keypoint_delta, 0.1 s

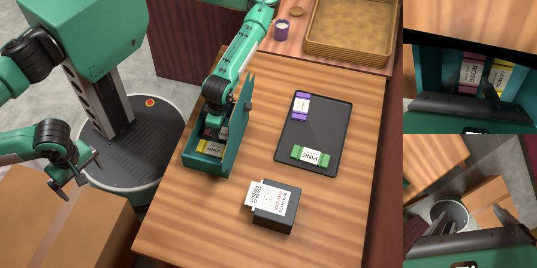R -378 913 469, 0 100 0, -66 0 -75, 110. L -17 1078 725, -1 100 1, -33 1 -94, 57. Base. Camera 1103, -6 83 55, 100 7 0

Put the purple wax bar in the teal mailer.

R499501501501500499501500499 L500463504500501500501501500 B500500500
